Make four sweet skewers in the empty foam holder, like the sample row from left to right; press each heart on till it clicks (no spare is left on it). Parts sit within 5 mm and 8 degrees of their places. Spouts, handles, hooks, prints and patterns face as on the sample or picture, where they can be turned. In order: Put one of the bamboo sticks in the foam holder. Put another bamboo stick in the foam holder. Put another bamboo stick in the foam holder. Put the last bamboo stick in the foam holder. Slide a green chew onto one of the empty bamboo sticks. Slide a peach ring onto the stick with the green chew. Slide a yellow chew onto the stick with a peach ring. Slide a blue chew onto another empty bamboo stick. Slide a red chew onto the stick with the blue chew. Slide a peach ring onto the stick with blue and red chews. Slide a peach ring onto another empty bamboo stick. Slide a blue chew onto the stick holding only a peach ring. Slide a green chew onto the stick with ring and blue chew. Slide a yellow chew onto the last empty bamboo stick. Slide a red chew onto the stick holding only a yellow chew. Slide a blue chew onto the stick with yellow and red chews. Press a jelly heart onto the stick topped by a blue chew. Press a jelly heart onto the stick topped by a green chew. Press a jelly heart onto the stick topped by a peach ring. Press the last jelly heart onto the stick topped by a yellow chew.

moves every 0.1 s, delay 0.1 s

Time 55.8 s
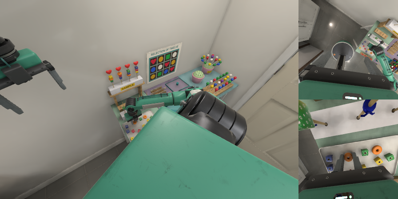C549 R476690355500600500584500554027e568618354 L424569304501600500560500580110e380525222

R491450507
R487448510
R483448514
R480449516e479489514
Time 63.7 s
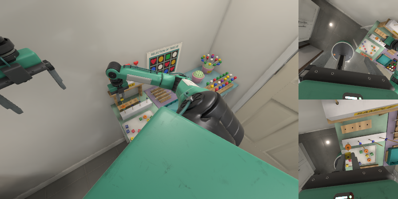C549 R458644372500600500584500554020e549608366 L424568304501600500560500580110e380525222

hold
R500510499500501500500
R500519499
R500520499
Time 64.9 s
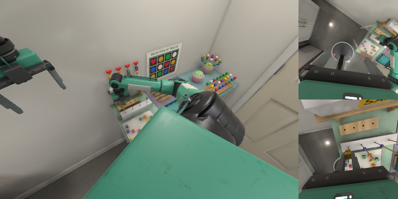C549 R457662372500600500584500554020e550614363 L424568304501600500560500580110e380525223

hold
R501503498500500500509
hold
hold
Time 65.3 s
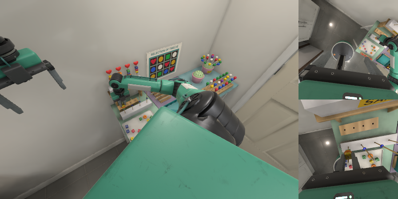C549 R457663372500600500584500554029e550615362 L424568304501600500560500580110e380525223

hold
R501498496
R507497488
R514498478e512497499
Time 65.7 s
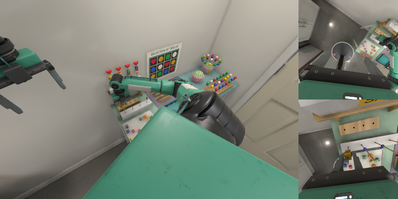C549 R458663371499600500584500554029e551615362 L424568304501600500560500580110e380525222

R517503469500502500500e515499497
R515510464500504500500
R507524466500508499500
R499536470500512499500
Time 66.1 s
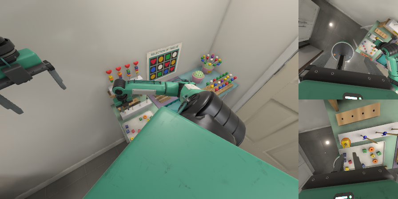C549 R464666358500600500587500550029e556617359 L424568304501600500560500580110e380525222

R496542473500514500500
R496540476500514500500
R499532482500511500500
R501523488500507500500
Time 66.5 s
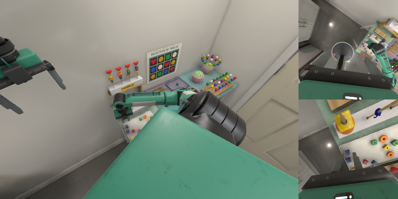C549 R462683348500600500595500532029e555626352 L424569304501600500560500580110e380525222

R501512494
R500503497500501501500
hold
hold
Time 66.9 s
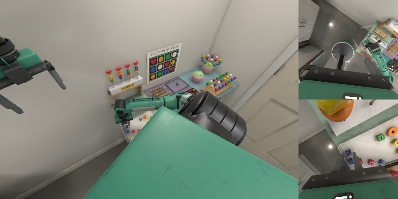C549 R463688346500600500596500528029e555628351 L424568304501600500560500580110e380525222

R501505500501495500500
R501510500501490499500
R501511500
R500510500500497500500
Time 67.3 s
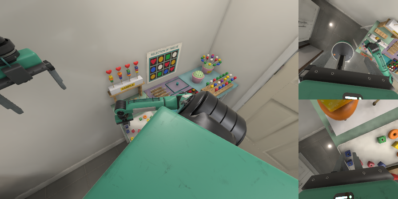C549 R463691346500600501593499536029e555628351 L424568304501600500560500580110e380525222

R501508499
R500504498
R500501499
hold
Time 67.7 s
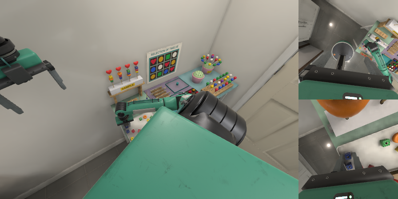C549 R463694346500600500593500537029e555629350 L424568304501600500560500580110e380525222

hold
R500499499500500500489
hold
hold
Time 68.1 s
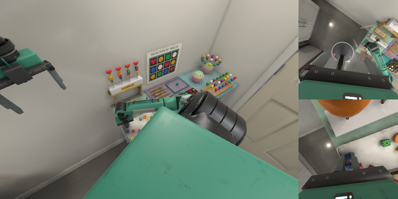C549 R463694346500600500593500537020e555629350 L424568304501600500560500580110e380525222

hold
R501492499
R501480499
R501468502
R503460507500498500500
